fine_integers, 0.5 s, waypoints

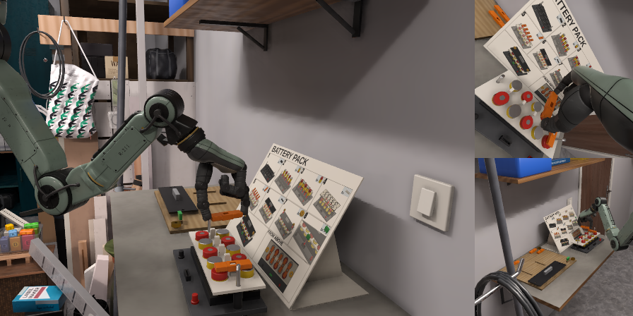R 270 -583 163, -15 -21 -97, 80 -60 0, 45, tips 20 13 149, 20 102 150, 8 53 79, -13 50 70. Base. Camera -422 -1006 453, 85 49 -20, 50 -87 2
26980,-58270,16301,26870,13432,-3459,4521,1950,1307,14895,1962,10188,14998,791,5290,7860,-1334,5009,6980,0,0,0

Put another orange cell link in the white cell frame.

22412,-61682,11595,27783,11726,-3670,3011,1967,1992,14882,2015,9499,14995,789,5291,7850,-1336,5011,6971,-1,5,-1
